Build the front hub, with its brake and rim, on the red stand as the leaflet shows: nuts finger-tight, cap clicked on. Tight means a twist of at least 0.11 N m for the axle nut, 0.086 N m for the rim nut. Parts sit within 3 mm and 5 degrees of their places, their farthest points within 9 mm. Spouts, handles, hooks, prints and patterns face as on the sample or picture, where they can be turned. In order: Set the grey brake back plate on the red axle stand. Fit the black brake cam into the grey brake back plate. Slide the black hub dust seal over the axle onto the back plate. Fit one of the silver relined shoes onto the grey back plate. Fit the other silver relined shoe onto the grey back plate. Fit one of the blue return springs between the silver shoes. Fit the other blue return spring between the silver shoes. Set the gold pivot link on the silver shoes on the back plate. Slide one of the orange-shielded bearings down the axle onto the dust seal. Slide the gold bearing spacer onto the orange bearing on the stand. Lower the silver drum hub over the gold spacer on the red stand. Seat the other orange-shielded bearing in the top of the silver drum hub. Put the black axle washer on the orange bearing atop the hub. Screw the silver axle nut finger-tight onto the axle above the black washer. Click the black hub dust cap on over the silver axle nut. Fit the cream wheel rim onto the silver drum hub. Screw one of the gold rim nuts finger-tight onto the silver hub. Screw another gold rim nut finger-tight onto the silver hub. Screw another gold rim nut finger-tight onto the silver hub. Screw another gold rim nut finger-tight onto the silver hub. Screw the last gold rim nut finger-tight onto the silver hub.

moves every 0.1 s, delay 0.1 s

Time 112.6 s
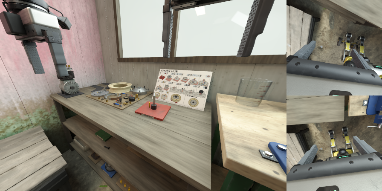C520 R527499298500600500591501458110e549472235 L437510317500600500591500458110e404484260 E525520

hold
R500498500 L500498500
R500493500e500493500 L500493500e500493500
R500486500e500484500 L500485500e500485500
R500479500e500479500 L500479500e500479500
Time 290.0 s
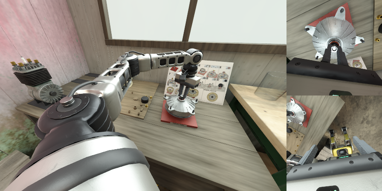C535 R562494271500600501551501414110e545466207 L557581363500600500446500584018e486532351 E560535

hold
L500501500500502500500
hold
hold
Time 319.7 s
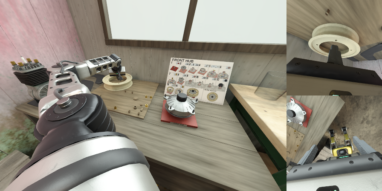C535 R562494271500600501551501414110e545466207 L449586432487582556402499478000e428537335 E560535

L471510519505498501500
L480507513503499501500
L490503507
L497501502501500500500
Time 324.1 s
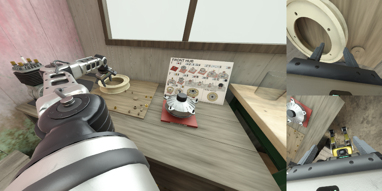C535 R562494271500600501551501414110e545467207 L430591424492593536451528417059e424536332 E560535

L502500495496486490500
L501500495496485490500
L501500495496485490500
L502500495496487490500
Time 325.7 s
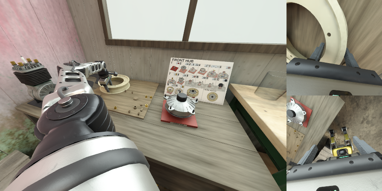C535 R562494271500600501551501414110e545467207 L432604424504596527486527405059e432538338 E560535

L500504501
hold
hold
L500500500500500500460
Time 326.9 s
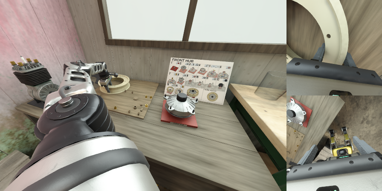C535 R562494271500600500551500414110e545466207 L431606424503597524486524404048e436538340 E560534

L500482503
L501474504
L502466502
L504466499
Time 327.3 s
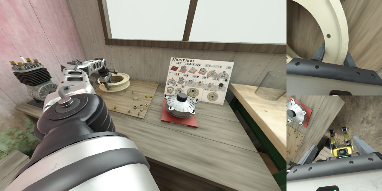C535 R562494271500600500551500414110e545467207 L432599424503597523486523404048e435537340 E560535

L513470493e479503484
L524476486
L532479480505501499500
L535481477
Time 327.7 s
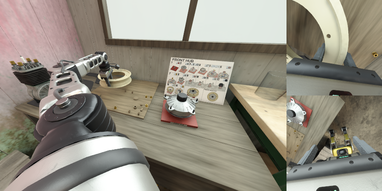C535 R562494271500600500551500414110e545467207 L438589419502597523487523404048e429537335 E560535

L537482476504500499500
L538483476
L538483476
L537483475504500498500e494504494
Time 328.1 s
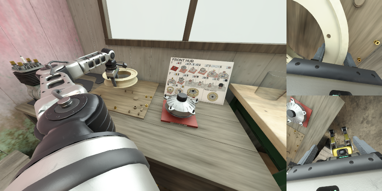C535 R562494271500600500551500414110e545467207 L453583409502597524487524404048e423537330 E560535

L537483475
L537484476504500499500
L538484475
L538484475504500499500
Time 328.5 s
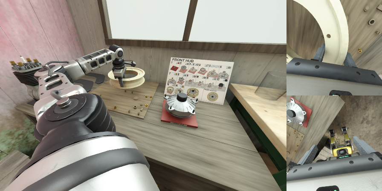C535 R562494271500600500551500414110e545467207 L468578398501597524489524403048e422537330 E560535

L538485475
L538486475
L539487474
L538487475504500499500
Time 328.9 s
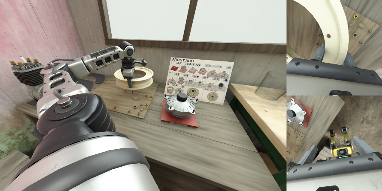C535 R562494271500600500551500414110e545467207 L484574387501597524490524403048e425536332 E560535

L537487475
L537487475
L538487475
L537488475504500499500
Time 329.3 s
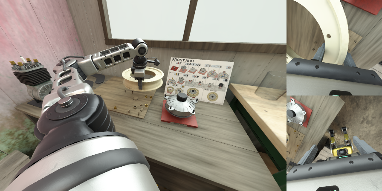C535 R562494271500600500551500414110e545467207 L500570377501597524490524403048e432535338 E560535

L537489475
L537490475
L537492474
L537493474504500499500e532493511
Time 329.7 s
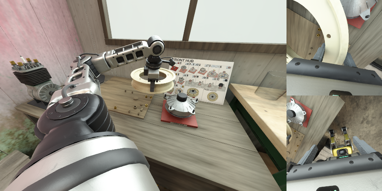C535 R562494271500600500551500414110e545467207 L515567366501597523491523403048e444533345 E560535

L537495474e533492511
L537494475505500499500e536493510
L537496475e538494508
L537496475e539494506
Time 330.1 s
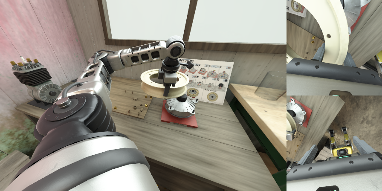C535 R562494271500600500551500414110e545467207 L531567354501597524492524403048e459531350 E560535

L536496475504500500500e542492503
L533496476
L521495485505500499500
hold
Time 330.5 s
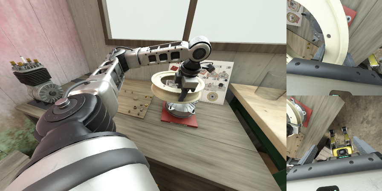C535 R562494271500600500551500414110e545467207 L546567344500597523493523403048e476528351 E560535

hold
hold
L500496501506500500500
L500496500507500500500
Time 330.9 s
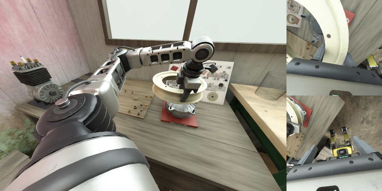C535 R562494271500600500551500414110e545467207 L546567344501597524493524403048e478528351 E560535

L507496495
L519495487505500499500
L524500483505500499500
L520508486506501499500
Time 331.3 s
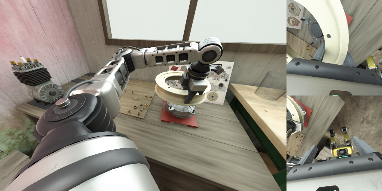C535 R562494271500600500551500414110e545467207 L551567340501597526493526404048e483528351 E560535

L511516492
L504521497
L500522500
L499522501
